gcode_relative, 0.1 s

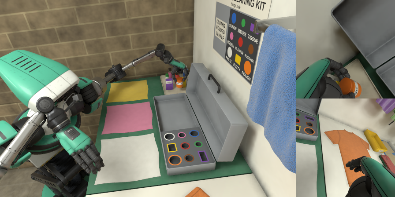R 488 -92 174, 0 0 -100, 100 0 0, 96, tips 15 -12 123, 21 106 124, 4 106 125, -13 107 122, -28 104 102. L 447 660 94, 1 0 -100, -78 -63 -1, 33, tips 16 -21 124, 24 -68 125, 6 -70 125, -10 -41 57, -22 -42 51. Base. Camera 967 -340 707, -52 66 -55, 82 56 -10

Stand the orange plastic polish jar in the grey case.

T2 G91 G1 X0.0 Y-11.4 Z7.1 A0.0 B-0.1 C-1.1 S18.3
T2 M100 (ring) 0.3 -1.7 -0.8
